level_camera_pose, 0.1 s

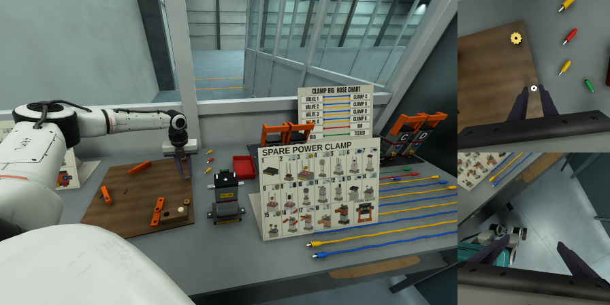R 363 213 -117, 0 100 0, 81 0 -59, 128. L -189 500 525, 0 100 0, 99 0 14, 29. Base. Head 36 36. Camera 540, 0 59 81, 100 0 0
R591553221500600500581500441128 L453625381500600500599500514029 B500500500 E500500

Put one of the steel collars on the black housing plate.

L453628381500600500599500515029
